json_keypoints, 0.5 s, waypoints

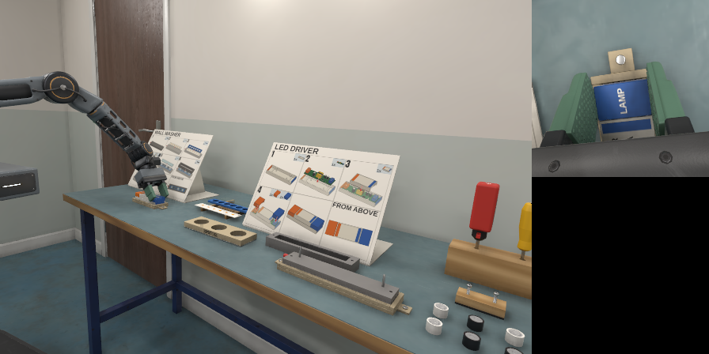R 357 504 44, 59 -15 -79, -24 -97 0, 43. Base. Camera 1188 -385 351, -40 90 -19, 91 41 5
{"arm": {"points": [285.8, 521.5, 138.9, 364.6, 534.3, 43.9, 349.6, 473.0, 44.2]}, "base": [0.0, 0.0, 0.000]}

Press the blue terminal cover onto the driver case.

{"arm": {"points": [286.0, 522.0, 137.0, 363.6, 529.9, 41.9, 350.5, 477.9, 42.0]}, "base": [-0.3, 0.0, 0.000]}
